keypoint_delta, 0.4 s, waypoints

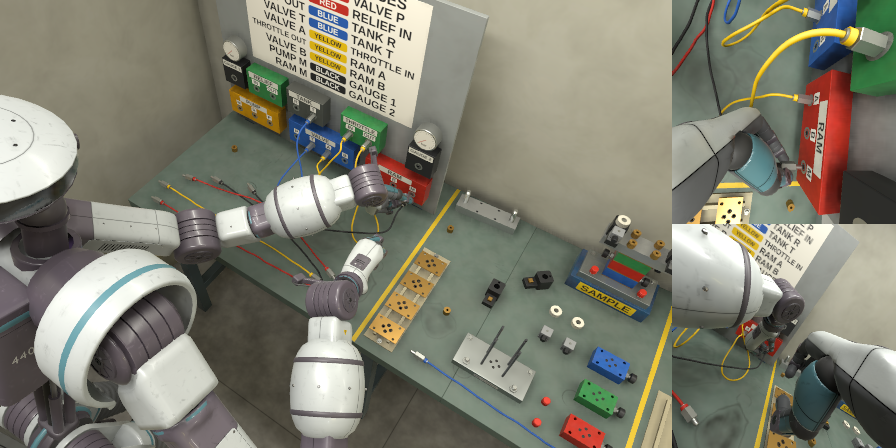R 100 1099 684, 24 90 36, 50 -43 75, 19, tips 25 31 133, 25 85 136, 9 54 93. L 211 1169 942, 83 48 28, 54 -82 -20, 1, tips 20 -43 153, 24 -73 155, 9 -56 79. Base. Camera 2067, 1 80 59, 100 -2 0

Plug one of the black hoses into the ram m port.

R500500500502498504497502497t500500500i500500500m500500500 L506500507496504503501496501t504477492i504523491m500500500 B500500500
